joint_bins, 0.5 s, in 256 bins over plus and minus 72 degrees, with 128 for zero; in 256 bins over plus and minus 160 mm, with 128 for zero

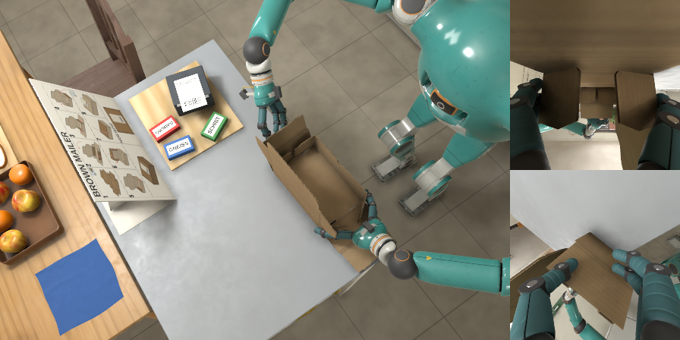R joints 91 84 -54 99 -61 57 -6, 584 -196 875, 23 65 -73, -73 -38 -57, 50, tips 0 -34 145, 12 33 146, -12 33 147. L joints 104 76 -86 98 -24 40 4, 546 91 814, 3 -86 -51, 100 2 3, 126, tips 0 91 135, 12 -80 143, -12 -81 142. Torso joints 327. Base. Camera 850 293 2018, -13 -34 -93, -84 54 -8

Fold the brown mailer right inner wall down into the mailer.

145 120 120 142 90 134 145 101 128 128 128 128 128 128 128 128 128 128 128 128 128 128 128 128 255 128 115 134 128 141 132 128 139 133 128 128 128 128
